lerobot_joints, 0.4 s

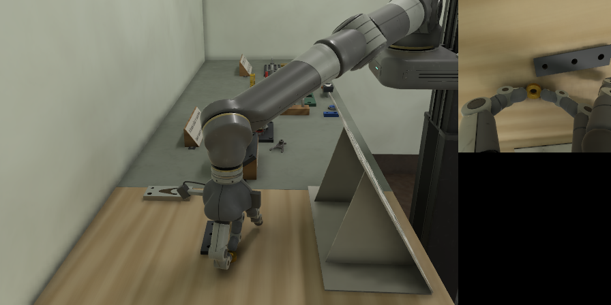R joints -63 92 -47 27 27 84 118, 522 608 9, 0 0 -100, -17 -98 0, 23, tips 0 -26 158, 30 125 157, 0 20 161, -30 125 157. Torso joints 867. Base. Camera 411 1360 552, 13 -91 -38, -99 -13 -3
{"j1.pos": -62.8, "j2.pos": 91.8, "j3.pos": -47.2, "j4.pos": 26.8, "j5.pos": 26.9, "j6.pos": 83.6, "j7.pos": 118.3, "grip.pos": 15, "thumb_x.pos": 0.0, "thumb_y.pos": -25.6, "thumb_z.pos": 158.3, "index_x.pos": 30.3, "index_y.pos": 124.9, "index_z.pos": 156.9, "middle_x.pos": 0.0, "middle_y.pos": 20.4, "middle_z.pos": 160.9, "ring_x.pos": -30.3, "ring_y.pos": 124.7, "ring_z.pos": 157.1, "t1.pos": 866.6, "forward.pos": 0.0, "left.pos": 0.0, "turn_left.pos": 0.0}

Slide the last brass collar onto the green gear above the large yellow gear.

{"j1.pos": -63.5, "j2.pos": 90.6, "j3.pos": -47.0, "j4.pos": 28.8, "j5.pos": 26.9, "j6.pos": 83.3, "j7.pos": 117.6, "grip.pos": 5, "thumb_x.pos": 0.0, "thumb_y.pos": -22.6, "thumb_z.pos": 156.1, "index_x.pos": 30.3, "index_y.pos": 115.7, "index_z.pos": 164.1, "middle_x.pos": 0.0, "middle_y.pos": 13.7, "middle_z.pos": 157.5, "ring_x.pos": -30.3, "ring_y.pos": 117.8, "ring_z.pos": 162.8, "t1.pos": 866.7, "forward.pos": 0.0, "left.pos": 0.0, "turn_left.pos": 0.0}
